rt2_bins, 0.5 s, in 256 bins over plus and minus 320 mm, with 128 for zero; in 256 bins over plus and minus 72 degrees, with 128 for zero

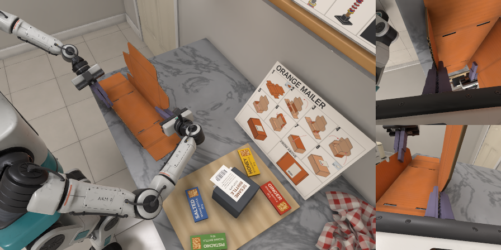R 565 -115 843, 15 93 -34, 99 -16 0, 3. L 433 56 852, -1 -77 -64, 97 -16 18, 3. Base. Camera 148 -666 1694, 42 39 -82, 67 -74 0

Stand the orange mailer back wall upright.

0 128 128 128 128 128 128 255 128 128 128 128 128 128 163 128 128 128
